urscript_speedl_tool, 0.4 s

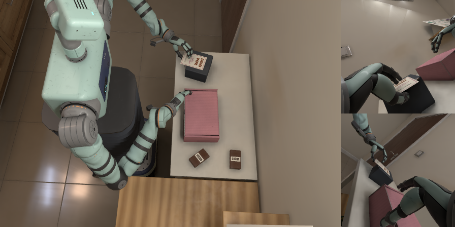R 61 1154 541, 34 88 32, 58 -46 67, 77, tips 13 -5 105, 18 84 106, 3 84 105. L 79 1167 785, 44 67 -59, -70 67 24, 32, tips 13 -17 104, 18 -62 105, 3 -62 105. Base. Camera 1250, 0 92 38, 100 -1 0

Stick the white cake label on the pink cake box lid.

speedl(in_tool([0.000, 0.000, 0.000, 0.00, 0.00, 0.00]), a=5) # right
rq_move(91) # right
set_thumb([0.000, 0.025, -0.002]) # right
set_index([-0.001, -0.030, -0.002]) # right
set_middle([0.000, -0.028, 0.000]) # right
speedl(in_tool([0.000, 0.000, 0.000, 0.00, 0.00, 0.00]), a=5) # left
rq_move(195) # left
set_thumb([0.000, -0.013, 0.000]) # left
set_index([0.000, 0.013, 0.000]) # left
set_middle([0.000, 0.015, 0.000]) # left
set_base([0.000, 0.000, 0.000])
